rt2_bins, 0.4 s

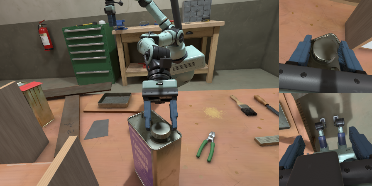R 364 3 486, 0 0 -100, 0 -100 0, 94. L 35 939 270, 0 82 -58, 100 0 0, 56. Camera 41 1247 520, 12 -89 -45, -99 -9 -8

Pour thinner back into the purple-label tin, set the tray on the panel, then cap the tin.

0 128 128 128 128 128 128 0 129 128 128 129 129 167 213
